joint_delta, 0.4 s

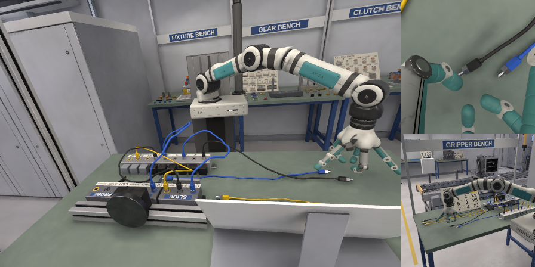R joints -44 64 48 0 69 -127, 581 506 60, 0 0 -100, -99 15 0, 32, tips 0 -24 133, 112 -36 130, 14 19 132, -14 20 133, -111 -36 131. Torso joints 659. Base. Camera 1152 87 473, -90 -14 -41, -10 99 -11

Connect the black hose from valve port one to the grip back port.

R510512541500445505497t500501500i502499499m499499500r500499500l497499497
